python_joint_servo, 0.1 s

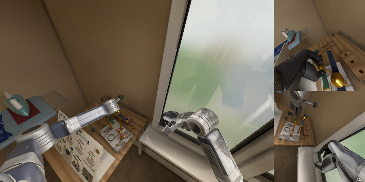R joints 42 34 -57 124 31 -100 13, 423 -121 1054, 0 0 -100, 91 42 0, 11, tips 15 29 124, 15 65 125, 6 43 74, -10 40 66, -22 39 60. L joints 38 63 -92 83 26 -91 110, 563 243 934, 10 -6 -99, -49 -87 0, 18, tips 16 -30 124, 25 -62 125, 6 -63 125, -10 -40 59, -21 -40 53. Torso joints 671. Base. Head 4 39. Camera 119 7 1543, 77 6 -63, 7 -100 0
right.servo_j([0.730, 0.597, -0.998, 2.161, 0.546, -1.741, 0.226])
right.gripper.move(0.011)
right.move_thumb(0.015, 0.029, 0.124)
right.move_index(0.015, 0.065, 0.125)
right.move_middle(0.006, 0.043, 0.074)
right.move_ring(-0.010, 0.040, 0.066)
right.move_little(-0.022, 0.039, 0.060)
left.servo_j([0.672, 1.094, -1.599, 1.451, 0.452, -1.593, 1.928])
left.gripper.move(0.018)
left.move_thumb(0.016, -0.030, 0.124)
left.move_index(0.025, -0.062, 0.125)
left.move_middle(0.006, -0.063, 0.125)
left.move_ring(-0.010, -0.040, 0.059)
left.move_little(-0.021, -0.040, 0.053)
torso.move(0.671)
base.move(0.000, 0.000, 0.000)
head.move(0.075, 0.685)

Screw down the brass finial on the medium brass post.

right.servo_j([0.731, 0.596, -0.999, 2.160, 0.544, -1.739, 0.226])
right.move_index(0.016, 0.065, 0.125)
right.move_little(-0.021, 0.039, 0.059)
left.servo_j([0.857, 1.138, -1.713, 1.576, 0.478, -1.276, 1.598])
left.gripper.move(0.003)
left.move_thumb(0.016, -0.045, 0.119)
left.move_index(0.023, -0.053, 0.122)
left.move_middle(0.006, -0.056, 0.122)
left.move_ring(-0.010, -0.041, 0.057)
